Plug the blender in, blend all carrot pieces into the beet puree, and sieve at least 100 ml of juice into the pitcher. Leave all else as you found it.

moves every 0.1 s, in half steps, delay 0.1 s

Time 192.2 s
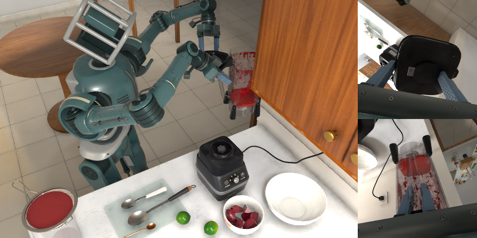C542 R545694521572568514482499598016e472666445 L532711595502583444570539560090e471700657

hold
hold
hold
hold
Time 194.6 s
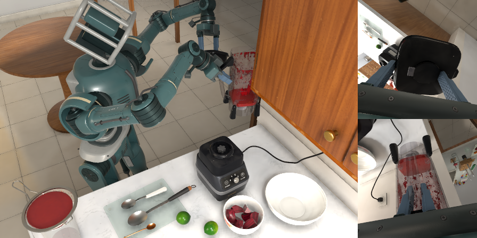C542 R546695521571569514482498598016e474666446 L531710595502583444570539560090e471699658

R541550522500506494500
R543560522501506496500
R539564521501506496500 L499498498
R531566515500504494500 L505498488505506497500
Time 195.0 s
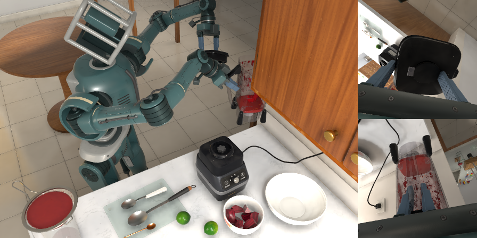C542 R555708526572569510487499599016e479671453 L531710595502583444570539560090e471700658

R521568511500502494500 L513500478511512495500
R514570505 L522500465518518491500
R507574502 L530500455522522488500
R504574501 L532498450524524488500
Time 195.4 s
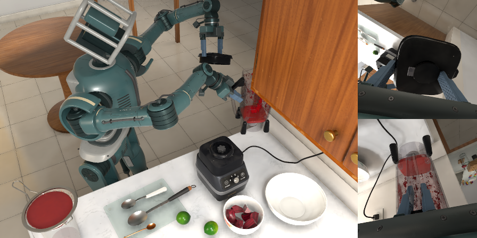C542 R560725528573568509489499599016e484680457 L535711589501588453578529555090e478697655

R502574501 L532498450526524487500
R501574502 L531498453526524487500
R500572500 L533498452524524488500
R500556500 L533498452524524488500
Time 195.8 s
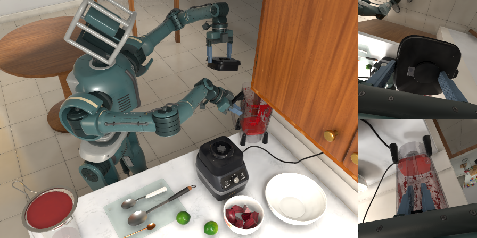C542 R561743528573568509489499599016e486689458 L543711578502595470590512543090e493691645

R500536500 L533498452526524487500
R498522501 L533496452526524487500e546470440
R498514501 L534496450524524488500e540468440
L536498447522522488500
